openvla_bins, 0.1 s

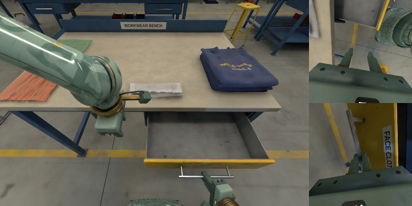R 211 310 524, -18 -21 96, 1 -98 -21, 11. L -106 73 393, -1 54 84, -1 84 -54, 45. Base. Head 0 52. Camera 1265, 0 -62 -78

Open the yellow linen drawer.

128 130 126 128 128 128 0 128 128 128 128 128 128 103 128 128 128 128 128
